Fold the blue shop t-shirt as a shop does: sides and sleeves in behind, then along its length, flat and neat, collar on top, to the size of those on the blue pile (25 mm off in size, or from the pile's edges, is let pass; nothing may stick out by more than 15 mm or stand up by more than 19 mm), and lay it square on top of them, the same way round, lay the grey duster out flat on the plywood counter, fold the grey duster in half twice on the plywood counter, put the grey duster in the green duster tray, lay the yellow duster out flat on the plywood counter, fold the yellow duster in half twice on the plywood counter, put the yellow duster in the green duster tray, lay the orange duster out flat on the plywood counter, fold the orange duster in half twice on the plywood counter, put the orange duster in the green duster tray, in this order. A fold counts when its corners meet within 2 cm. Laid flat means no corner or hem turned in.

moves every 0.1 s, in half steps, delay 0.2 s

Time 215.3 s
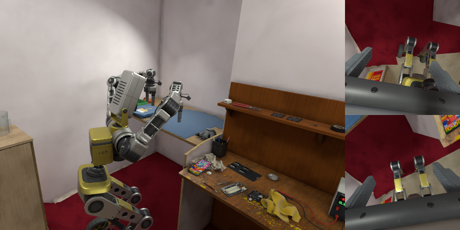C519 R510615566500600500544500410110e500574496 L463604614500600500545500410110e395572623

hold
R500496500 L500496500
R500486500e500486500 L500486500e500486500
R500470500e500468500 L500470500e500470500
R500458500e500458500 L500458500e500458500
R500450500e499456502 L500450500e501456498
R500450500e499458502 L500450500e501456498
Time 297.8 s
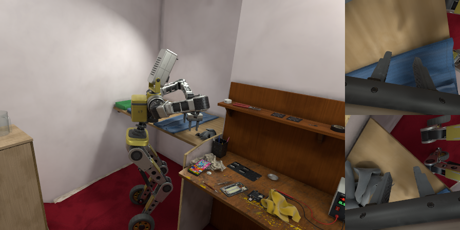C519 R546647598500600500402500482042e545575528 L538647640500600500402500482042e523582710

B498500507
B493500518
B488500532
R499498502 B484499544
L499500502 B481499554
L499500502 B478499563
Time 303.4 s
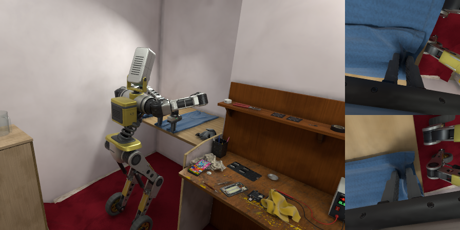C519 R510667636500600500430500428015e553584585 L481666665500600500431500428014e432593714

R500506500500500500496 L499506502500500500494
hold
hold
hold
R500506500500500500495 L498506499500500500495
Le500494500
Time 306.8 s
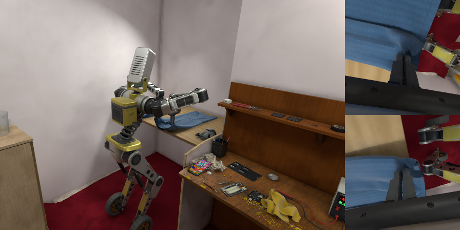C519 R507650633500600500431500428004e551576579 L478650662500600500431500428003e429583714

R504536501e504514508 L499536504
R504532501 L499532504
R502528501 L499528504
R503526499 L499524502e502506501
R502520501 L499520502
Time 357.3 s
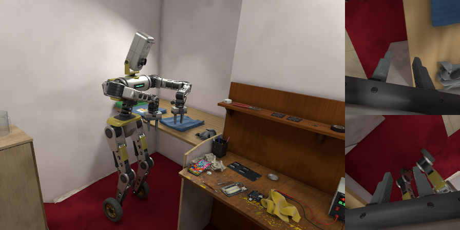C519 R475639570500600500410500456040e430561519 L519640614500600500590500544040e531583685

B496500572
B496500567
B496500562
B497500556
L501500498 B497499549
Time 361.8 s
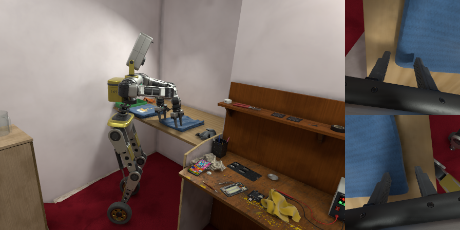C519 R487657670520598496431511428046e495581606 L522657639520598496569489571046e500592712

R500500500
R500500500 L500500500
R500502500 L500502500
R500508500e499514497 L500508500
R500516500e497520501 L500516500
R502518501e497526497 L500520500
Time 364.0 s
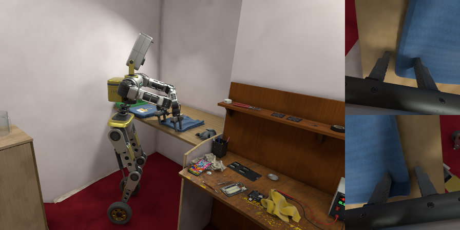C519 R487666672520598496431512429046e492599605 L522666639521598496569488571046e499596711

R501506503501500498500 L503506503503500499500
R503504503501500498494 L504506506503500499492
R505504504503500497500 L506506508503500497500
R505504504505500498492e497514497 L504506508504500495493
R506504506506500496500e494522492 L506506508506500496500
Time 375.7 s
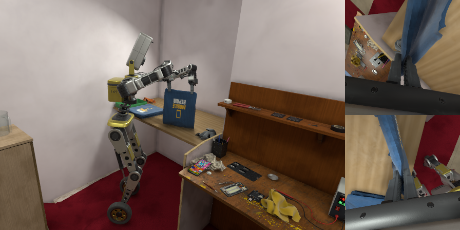C519 R499589665514598486468491406007e489542601 L544589651504590457529541587007e497568725

R507454479487480502500e473458499 L512454513496478501500
R507454479487480502500e472460501 L513454511496478501500
R505456479487480502500e473464499 L513456511496478501500
R507458475487478502500e473466497 L513460511496480501500
R509464474487478502500e474470495 L512464513496480501500
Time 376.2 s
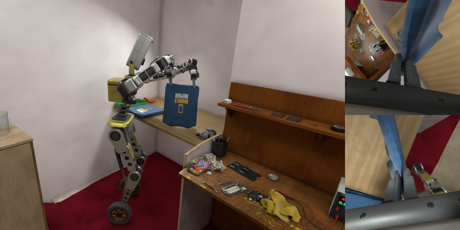C519 R501577660515596478486480403007e482531601 L548577654512588454512544589007e496562725

R511470474487480502500e476472496 L511470512496478501500
R513478475485478499500e476474496 L511478510494476500500
R516482474484474497500e474474495 L511482510491474497500
R515484469482474496500e474476491 L511484512489474496500
R516484467483474494500e481480487 L511484512489474496500
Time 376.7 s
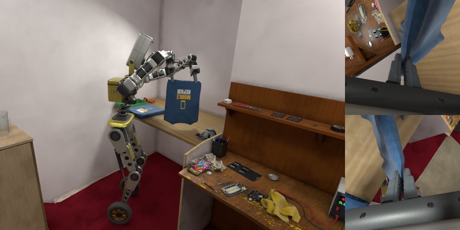C519 R504569653520593469507467406007e476523600 L551569657521586453493549587007e495558726

R520486467483474494500e482480485 L511486512489474496500
R523488466482474496500e480480484 L511488512491474497500
R523488466482474496500e485484482 L509490512490472499500
R522490468483474494500 L507490509488472498500
R526492469483474494500 L506492506489474496500
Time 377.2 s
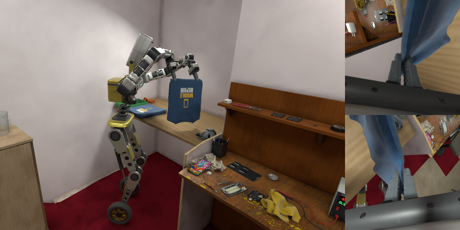C519 R509565644533586461527452417007e470517597 L554565660536580452475558578007e492558732

R525494471483474494500 L504496506491474497500
R527496471484474492500 L502496505491474495500
R526496473486474491500 L501496503490476492500
R526496473489476490500 L501496503491476490500
R528496474489476488500 L501498503491476490500
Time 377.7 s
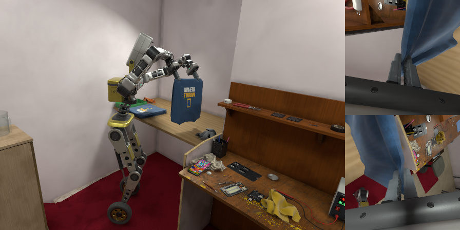C519 R516563636548577459543438434007e469515590 L555563662550574455460566563007e490558736

R528496474489476488500 L501496503491476490500
R528496474489476490500 L501498503493474491500
R530498477489476490500 L500498500492474493500
R530498477489476488500 L500498500490476492500
R530498475489476488500 L499498502491476490500
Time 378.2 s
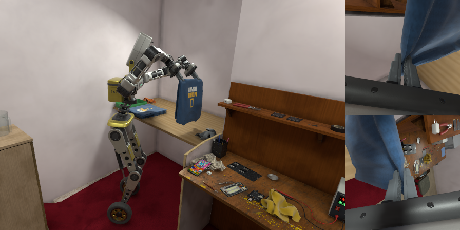C519 R523562628564568464549428451007e468515580 L555563662566565463453575547007e488559740

R530498475489476488500 L499498502493476491500
R532500475489476490500 L500498500493476491500
R529500478489476490500 L500498500493476491500e501492496
R517498487
R506498496499496497500 L499500502499496497500
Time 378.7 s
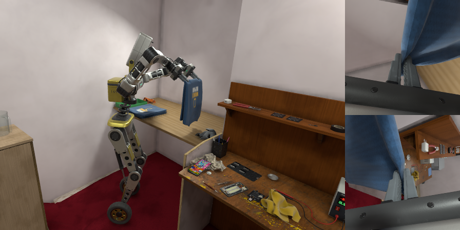C519 R532562622578557475550419470007e468517569 L555562663578557474451582529007e488559739

hold
hold
hold
hold
hold
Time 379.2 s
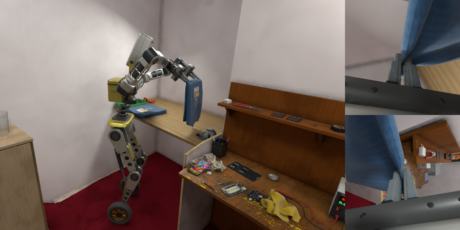C519 R534562621580555477549417474007e468517566 L555562663580555477451583527007e488558739

hold
hold
hold
hold
hold
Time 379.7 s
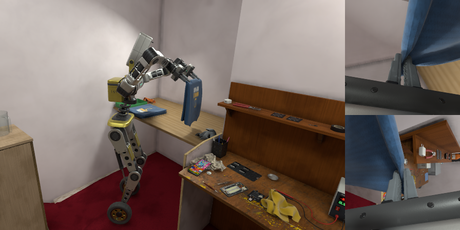C519 R533562621580555477549417473007e468517566 L555562663580555477451583527007e488558739

hold
hold
hold
hold
hold
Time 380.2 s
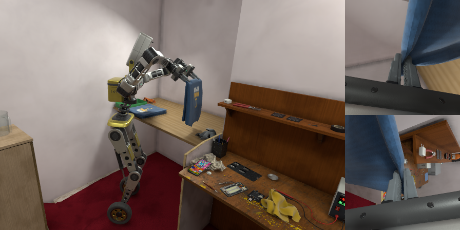C519 R533562621580555477549417474007e468517566 L555562663580555477451583527007e488558739

hold
hold
hold
hold
hold
hold
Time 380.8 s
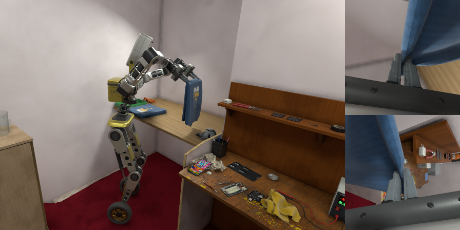C519 R533562621580555477549417474007e468517566 L555562663580555477451583527007e488558739

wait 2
B500500501
B500500507
B500500516
B500500526
L499498502 B500500534
R499500502 L499498502498498499500 B500500542
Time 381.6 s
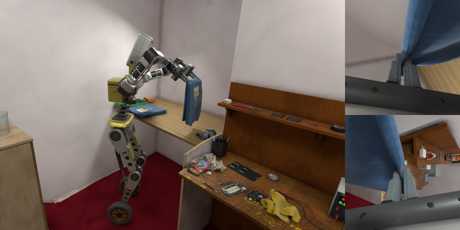C519 R534562623581555479550417475007e470517567 L555562666581555479450583526007e485558741

B500500550
L499500502 B500500557
R499498502 B500500563
L499500502 B500500568
B500500572
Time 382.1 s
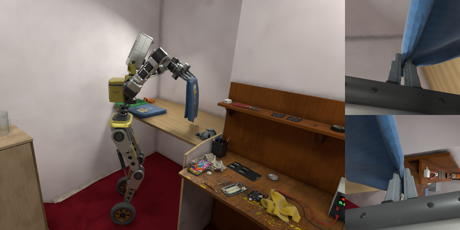C519 R535562644583555493554417483007e481517578 L548562689584555493447583516007e468558751

R497500501 B500500576
B500500579
R500500500498498499500 L497500501 B500500581
R500500500 B500500582
B500500582
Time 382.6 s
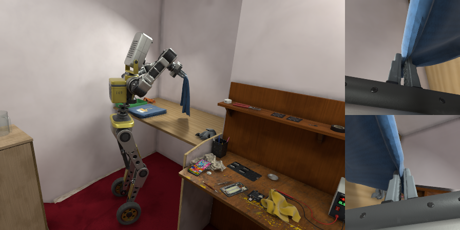C519 R530562678582555516556417499007e496517599 L530562725582554516445583501007e435558762

B500500580
B500500577
B500500574
B500500570
B500500564
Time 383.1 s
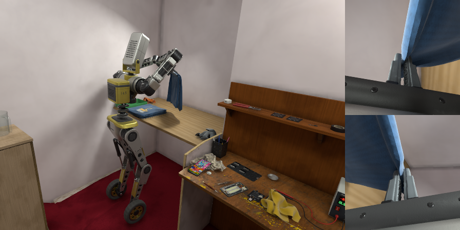C519 R513562711573555540553417517007e505517626 L499562756574554540447583484007e397558763

B500500558
L503498499 B500500552
B500500545
R501500498 L503500499499500502500 B500500536
B500500527
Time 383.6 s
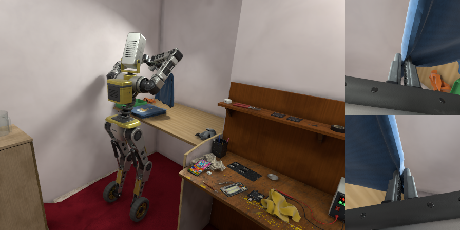C519 R494562732562555556548417529007e506517648 L470562773562554556452583472007e369558755

R503498499 B500500519
R503498499 B500500510
B496500506
B484500511
L499498497 B468499523
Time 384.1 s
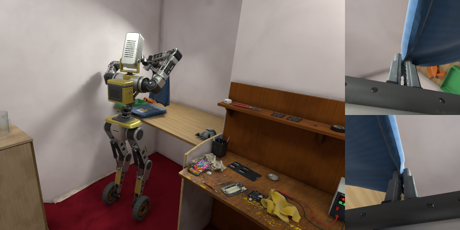C519 R485562739556555562545417533007e505517656 L457562777556555562455583467007e359558751

B455499532
L494494494 B448498537
B449498536
B456499531
B470500522
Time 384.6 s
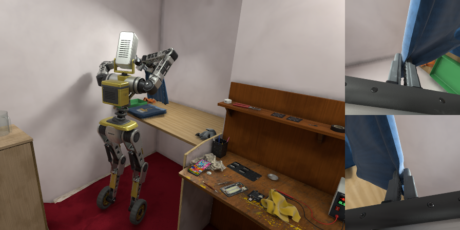C519 R468562729550555566542417537007e496517648 L437562765551555566458583463007e342558729

B487500510
R504504506 L504504506
hold
hold
hold
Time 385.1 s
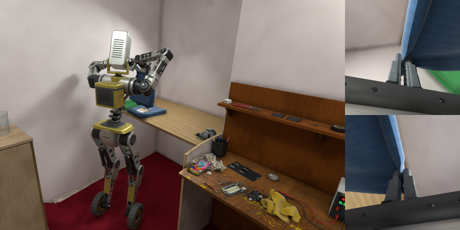C519 R456562720546555570539417540007e489517641 L422562753546555570460583461007e330558712

R499498497
hold
hold
hold
hold
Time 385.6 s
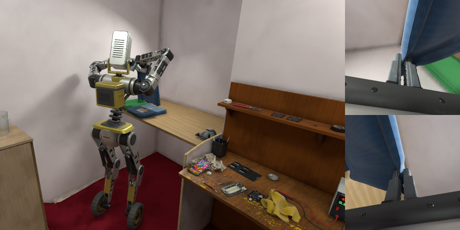C519 R456562721546555570539417540007e489517642 L423562754546555570460583461007e330558712

L500500500
hold
hold
hold
hold
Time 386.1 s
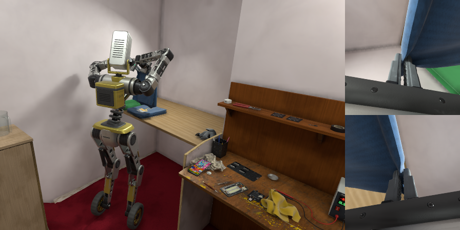C519 R456562720546555570539417540007e489517642 L423562754546555570460583461007e330558712

hold
hold
hold
hold
hold
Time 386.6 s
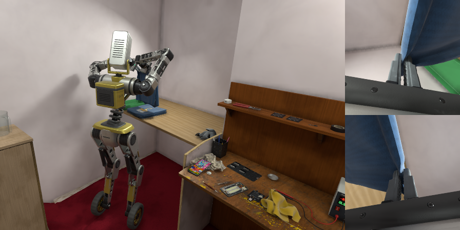C519 R456562720546555570539417540007e489517642 L423562754546555570460583461007e330558712

hold
hold
hold
hold
hold
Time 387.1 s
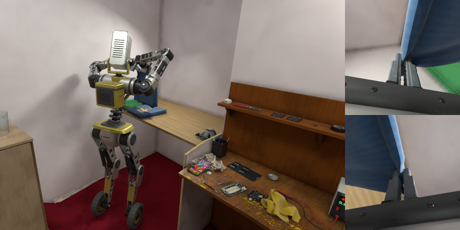C519 R456562720546555570539417540007e489517642 L423562754546555570460583461007e330558712

R500500500
hold
hold
hold
hold
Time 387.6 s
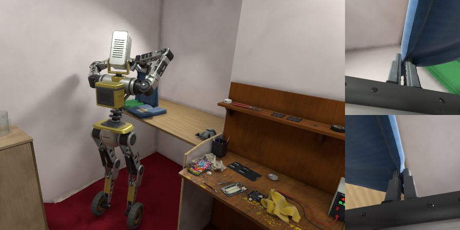C519 R456562720546555570539417540007e489517642 L423562754546555570460583461007e330558712

hold
hold
hold
hold
hold
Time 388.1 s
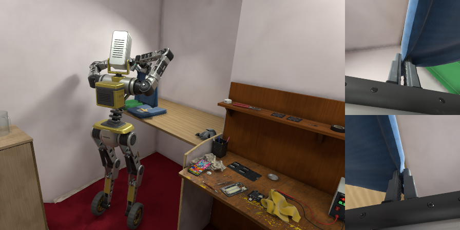C519 R456562720546555570539417540007e489517642 L423562754546555570460583461007e330558712

hold
hold
hold
hold
R503500503 L503500503
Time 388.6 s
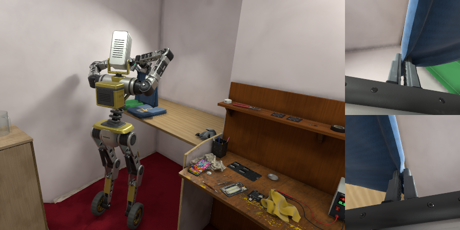C519 R456562720546555570539417540007e489517642 L423562754546555570460583461007e330558712

R518500526503498497500 L517500525503498497500
R533498550508496494500 L531500549508494494500
R542500562511494493500 L539500558511494493500
R543500560511494493500 L539500558511494493500
R541500557511494493500e514516509 L538498556511494493500
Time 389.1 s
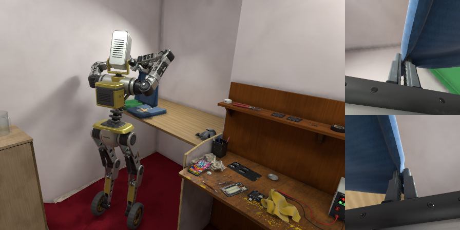C519 R461562728546551573536415537007e491519643 L427562761545551573463585463007e334559714

R541498557511494493500 L538498556511494493500
R539498556511494493500 L538498554511494493500
R540498555511494493500 L538500554511494493500
R541500553509494493500 L537500551511496493500
R539502552509496493500e505518515 L537502551509496493500
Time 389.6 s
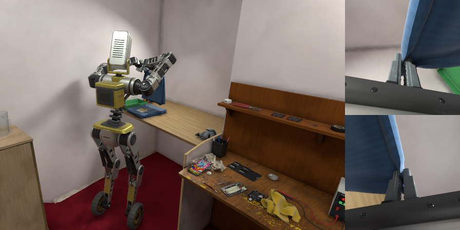C519 R473562743545541579529409531007e495524646 L438562776544542579470590469007e345561716

R539504552511496493500e503518516 L537504551509496493500
R537504551511496493500 L538506549510496491500
R538506549509496493500 L538506549512496491500
R538508549509496493500 L538508549511496493500
R538510548509496493500 L536510547509496493500
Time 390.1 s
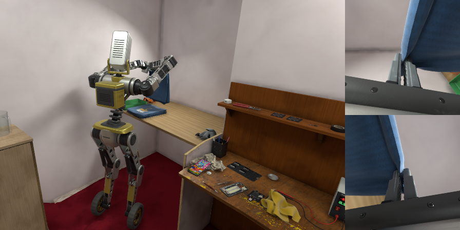C519 R484563757544532584523406524006e497530651 L449563790544532584478594476007e358564717

R536512547509496493500 L536512547509496493500
R535512546511496493500 L536512547509496493500
R531512543511496493500e510540520 L535512544509496493500
R521508524e510530514 L522506527
R508502507
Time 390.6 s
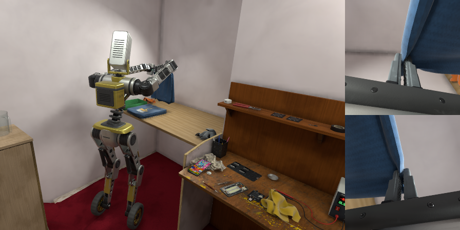C519 R494567770543522588516403517006e498539657 L459567803542522588484597483007e376567714

L496496499503500499500
hold
hold
hold
hold
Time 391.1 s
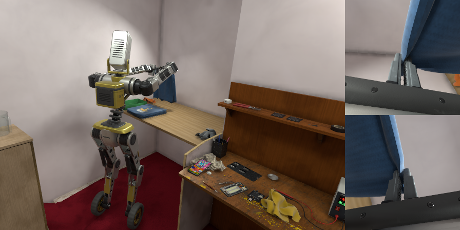C519 R496567772542520588515402515006e500542658 L461567805542520588486598485007e381568712

hold
L499498502
hold
hold
hold
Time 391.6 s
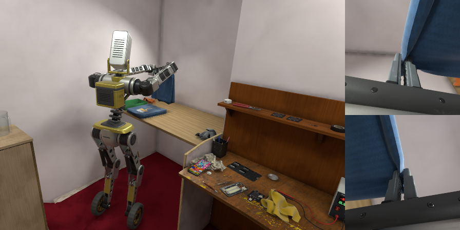C519 R496567772542520588515402515006e500542658 L461567805542520588486598485007e381568712

hold
hold
hold
hold
hold
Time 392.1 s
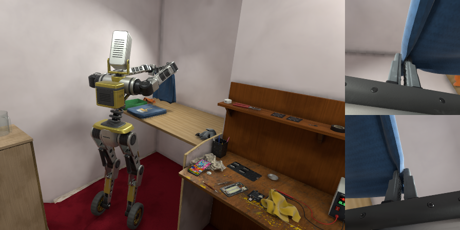C519 R496567772542520588515402515006e500542658 L461567805542520588486598485007e382568712

hold
hold
hold
hold
hold
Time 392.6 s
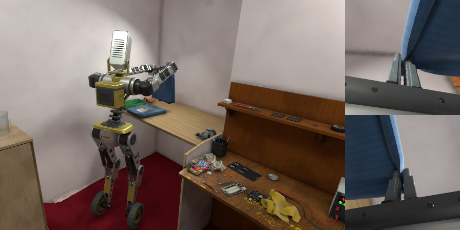C519 R496567772542520588515402515006e500542658 L461567805542520588486598485007e382568712

hold
hold
hold
hold
hold
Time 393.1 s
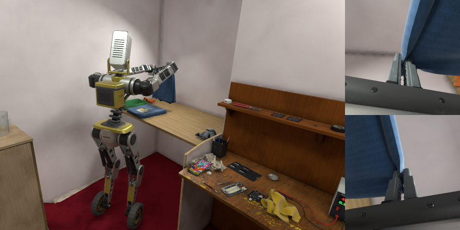C519 R496567772542520588515402515006e500542658 L461567805542520588486598485007e382568712

hold
hold
hold
hold
hold
hold
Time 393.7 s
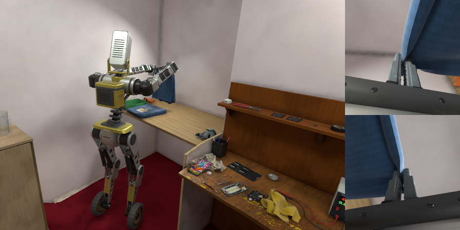C519 R496567772542520588515402515006e500542658 L461567805542520588486598485007e382568712

R500502500 L500502500
R503518503 L501520503
R504538506501502498500 L504538506500502500500
R504546506 L504546506
R502544501500502500500 L501544503
R494538492 L492540493500502500500
